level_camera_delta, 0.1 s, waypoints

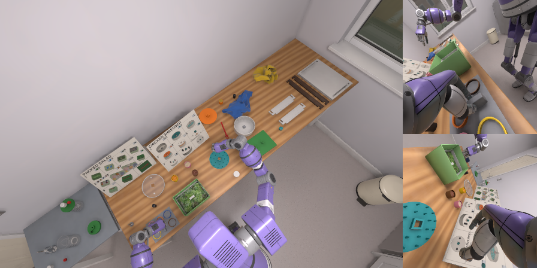R -8 1285 457, -27 81 52, -89 0 -46, 32, tips 16 14 124, 15 79 126, 6 44 74, -10 40 66. L -389 1435 -60, -1 100 0, -79 -1 -61, 0, tips 16 -35 123, 16 -57 125, 6 -44 71, -10 -40 62. Base. Camera 1471, -8 92 39, 100 9 0

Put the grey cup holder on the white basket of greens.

R500500500500500499500t501499500i500501500m500500500r500500499 L508444507501500499501t506461478i508538476m500500496r500500496 B500500500
